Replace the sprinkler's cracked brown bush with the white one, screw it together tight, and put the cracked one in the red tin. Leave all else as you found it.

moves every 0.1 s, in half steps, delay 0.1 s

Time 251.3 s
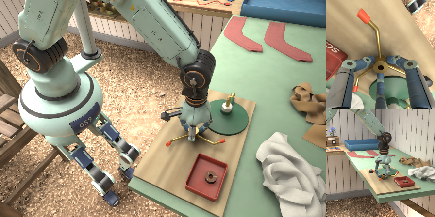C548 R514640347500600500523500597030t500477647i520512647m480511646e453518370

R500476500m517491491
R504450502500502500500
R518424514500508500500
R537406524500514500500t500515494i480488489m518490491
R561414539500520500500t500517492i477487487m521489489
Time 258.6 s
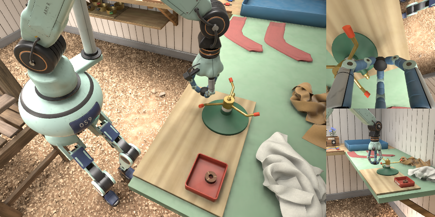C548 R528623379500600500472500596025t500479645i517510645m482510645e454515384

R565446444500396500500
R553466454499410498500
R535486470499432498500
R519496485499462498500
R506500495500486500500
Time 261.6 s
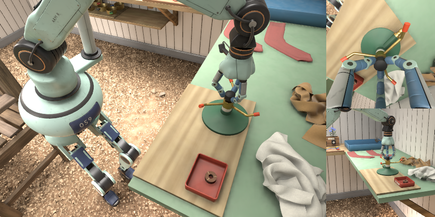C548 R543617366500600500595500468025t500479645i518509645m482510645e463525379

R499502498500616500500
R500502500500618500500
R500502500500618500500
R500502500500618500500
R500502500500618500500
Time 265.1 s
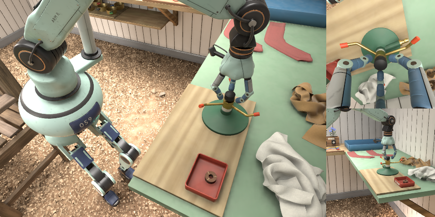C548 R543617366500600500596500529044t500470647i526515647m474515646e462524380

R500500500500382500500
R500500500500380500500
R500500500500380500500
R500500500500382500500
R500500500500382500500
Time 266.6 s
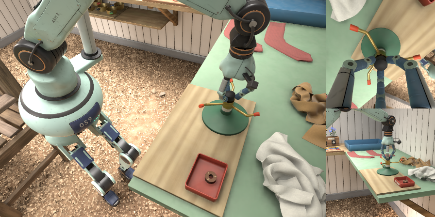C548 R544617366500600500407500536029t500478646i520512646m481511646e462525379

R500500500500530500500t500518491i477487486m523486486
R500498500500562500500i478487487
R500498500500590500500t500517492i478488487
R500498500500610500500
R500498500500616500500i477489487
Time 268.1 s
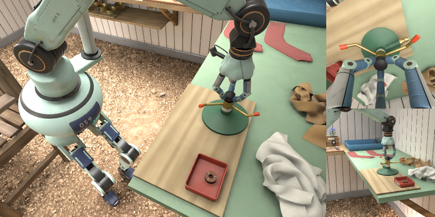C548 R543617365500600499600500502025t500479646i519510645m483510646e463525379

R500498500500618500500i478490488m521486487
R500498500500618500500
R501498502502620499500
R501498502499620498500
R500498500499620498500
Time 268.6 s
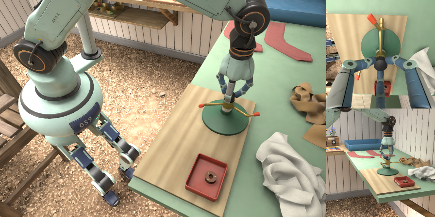C548 R543617366500600500546500411025t500479646i518510645m482509646e463525379

R500498500500618500500
R500498500500618500500
R502498499500620500500
R501498502500620500500
R500498500499620498500
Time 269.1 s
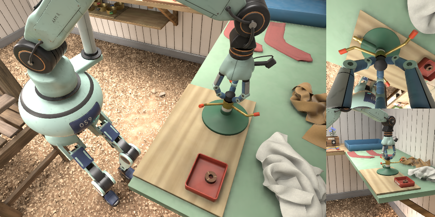C548 R543618366500600500442500419025t500479645i518510645m482510646e463525379

R500498500499616498500t500513494i484492491m517489490
R500498500500600500500t500504498i494497497m506496497
R502498499500580500500t500499500i501500500m499500500
R502498499500544500500t500497500i502501500m497501500
Rt500495500i504502500m496502500
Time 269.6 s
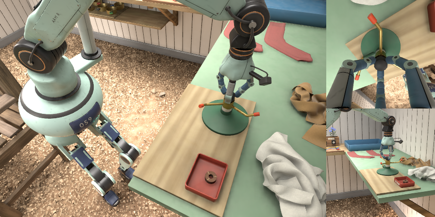C548 R544617366500600500400500495029t500478646i520511646m481511646e463525379

R500500500500502500500t500492500i506504500m493503500
Rt500494501m494504500
Rm496503500
R498500501500494500500i502501501
R498500501500470500500t500499500
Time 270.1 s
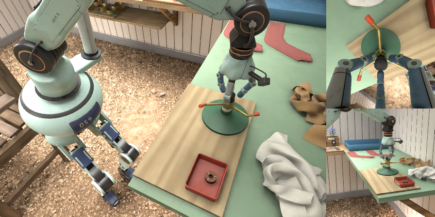C548 R544617366500600500400500498044t500470646i526515646m473515646e463525379

R498500501500438500500
R500500500500410500500
R500500500500392500500
R500500500500382500500
R500500500500380500500
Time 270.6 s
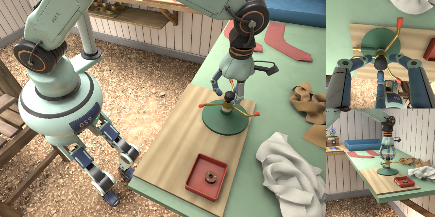C548 R543617366500600500427500431046t500469646i527515647m473516646e462525379

R500500500500380500500
R499500498500382500500
R499500498500382500500
R500500500500382500500
R500500500500380500500
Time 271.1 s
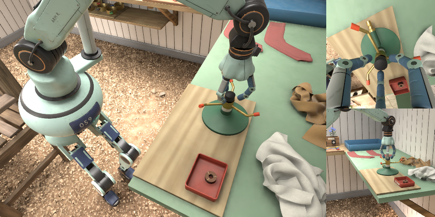C548 R543617366500600500530500405046t500469646i527515647m473516646e462524379

R500500500500382500500
R500500500500382500500
R500500500500380500500
R500500500500380500500
R500500500500382500500
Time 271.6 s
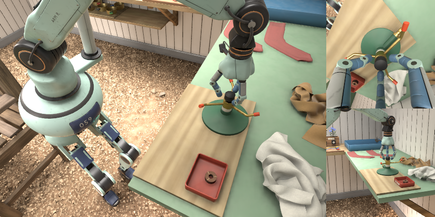C548 R543617366500600500599500485046t500469646i527515647m473516646e462524379

R500500500500380500500
R500500500500384500500
R502500499500380500500
R500500500500382500500
R500500500500382500500
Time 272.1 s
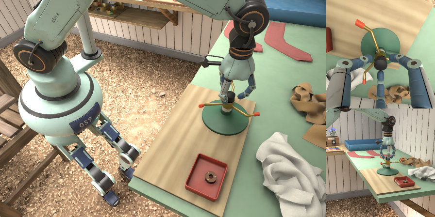C548 R543617366500600500556500583046t500469646i527515647m473516646e462525379

R500500500500382500500
R500500500499380498500
R500500500499382498500
R500500500500382500500
R500500500500384500500t500505500i495497500m504497500
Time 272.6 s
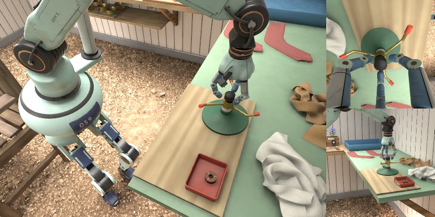C548 R543617366500600500451500587046t500469646i527515647m473516646e462524379

R500500500500402500500t500510500m509495500
R500500500500422500500t500504500i495497500
R500500500500454500500t500505500i495497500m504498500
Rt500501500i498499500
Rt500508497i490495495m509495495
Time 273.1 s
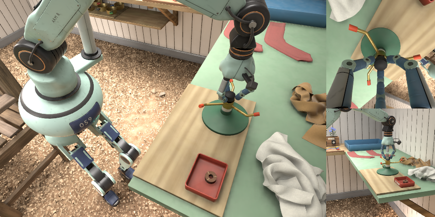C548 R543617366500600500407500536030t500477647i521512647m480511647e463525379

Rt500513494i484491491m516491491
R500500500500506500500t500511495i487492493m514492493
R500498500500530500500t500512495i486492493m515491493
R500498500500562500500
R500498500500590500500
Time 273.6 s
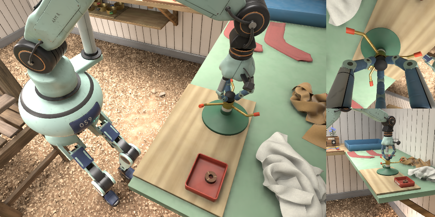C548 R543618366500600500413500550026t500479646i519510645m482511645e463525379

R500498500500610500500
R500498500500618500500t500513495i484492492m515490492
R500498500498620501500t500515493i482491490m517489490
R498498501498618501500t500516492i479490489m520488488
R498498501500620500500t500517492i478489488m521487488
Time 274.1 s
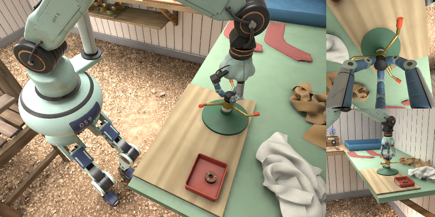C548 R543618366500600500498500600026t500479646i519510645m483511645e463525379

R498498501502620499500
R500498500500620500500i479489488
R500498500500618500500
R498498501500618500500
R498498501500620500500
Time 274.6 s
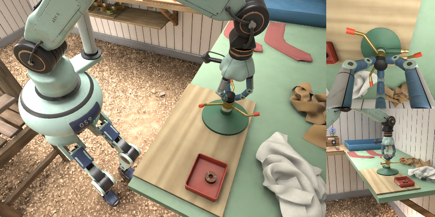C548 R543618366500600500589500546025t500480646i518510645m483511646e463525379

R500498500500620500500
R500498500500620500500
R500498500500620500500
R500498500500620500500
R500498500502618499500
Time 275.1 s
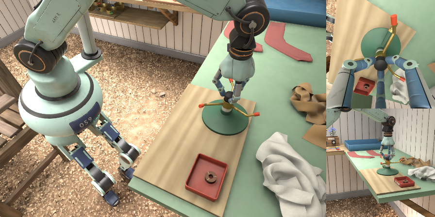C548 R543618366499600500580500440025t500480646i518510645m483511646e463525379

R500498500499618498500t500517491i479490488m520486487
R500498500500620500500
R500498500500620500500
R500498500500620500500
R500498500500620500500
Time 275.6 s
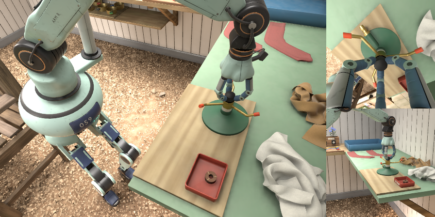C548 R543618366500600500482500402025t500480645i518510645m482510646e463525379

R500498500500618500500
R500498500499618498500
R500498500499614498500t500513494i484492492m516490491
R500498500500600500500t500504499i494497498m506496498
R500498500500578500500t500499500i501500500m499500500
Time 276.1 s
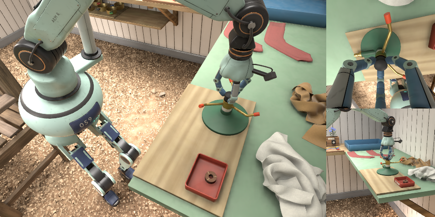C548 R543618366500600500404500471025t500479646i518510645m482510646e462525379

R500498500500544500500t500497500i502502500m497501500
R500500500500516500500t500495500i504503500m496502500
Rt500493500i506504500m493504500
hold
hold
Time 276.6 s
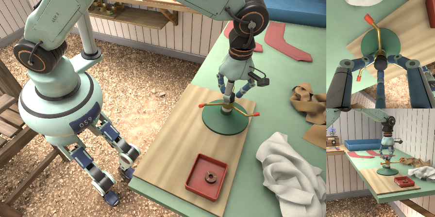C548 R543618366500600500400500498039t500472646i524514646m476514646e462525379

R500500500500468500500
R500500500500434500500
R499500498500410500500
R499500498500392500500
R500500500500384500500
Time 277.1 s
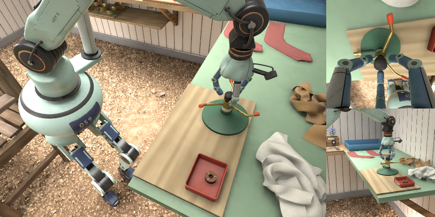C548 R543618366500600500414500448044t500470646i526515646m474515646e462525379

R500500500500380500500
R500500500500382500500
R500498500500380500500
R500500500500380500500
R500500500500382500500
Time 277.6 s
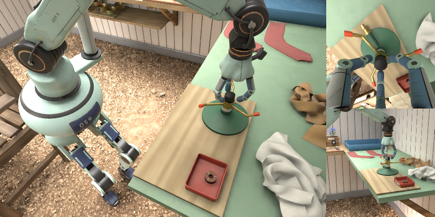C548 R543618366500600500508500400044t500470646i526515646m474515646e462525379

R500500500500380500500
R500500500500380500500
R500500500500382500500
R500500500500382500500
R500500500500382500500
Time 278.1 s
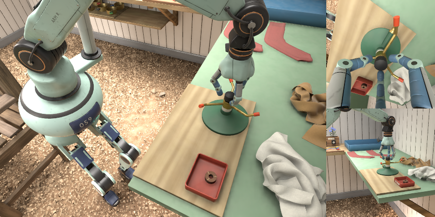C548 R543618366500600500593500464044t500470646i526515646m474515646e462524379

R500500500500384500500
R500500500500380500500
R500500500500382500500
R500500500500382500500
R500500500500382500500
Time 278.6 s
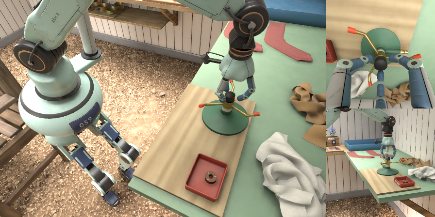C548 R543618366500600500574500568044t500470646i526515646m474515646e462525379

R500500500500382500500
R500500500499380498500
R500500500499382498500
R500500500500382500500
R500500500498380501500
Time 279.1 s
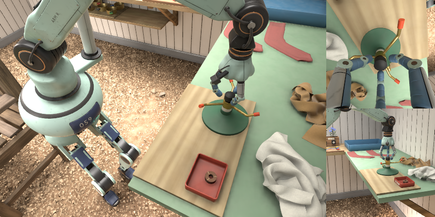C548 R543618366500600500473500596044t500470646i526515646m474515646e462524379

R500500500500384500500t500505500i496498500m504497500
R500500500500400500500t500501500i499499500m501499500
R500500500500420500500t500507498i491495497m509495497
R500500500500454500500t500504500i497498500m504498500
Rt500503501i498499501
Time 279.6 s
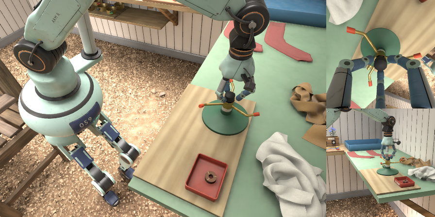C548 R543618366500600500407500538033t500475645i521512645m479512645e463525379

Rt500502502i499500502m501499502
Rt500503501i497499501m503499501
R500500500500506500500t500503499i497498499m503498499
R500500500500530500500t500508496i490494495m510494495
R500500500500562500500t500512494i486492492m515491492
